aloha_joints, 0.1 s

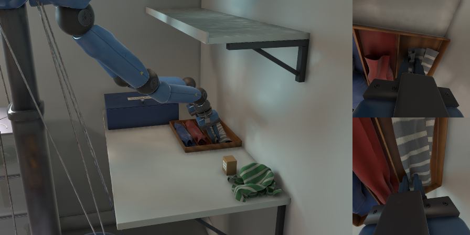R joints -28 41 33 -14 -56 -52, 657 39 29, 37 -3 -93, 93 -7 37, 16. L joints 2 28 56 3 -62 83, 676 229 27, 37 -3 -93, 93 -7 37, 18. Torso joints 746. Base. Camera 32 -1389 709, 27 90 -35, 95 -30 -1
[0.039, 0.486, 0.972, 0.050, -1.079, 1.441, 0.19, -0.485, 0.709, 0.583, -0.240, -0.978, -0.906, 0.17, 0.746, 0.000, 0.000, 0.000]

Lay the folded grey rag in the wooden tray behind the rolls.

[0.038, 0.490, 0.970, 0.050, -1.082, 1.442, 0.27, -0.483, 0.719, 0.569, -0.240, -0.973, -0.908, 0.17, 0.746, 0.000, 0.000, 0.000]
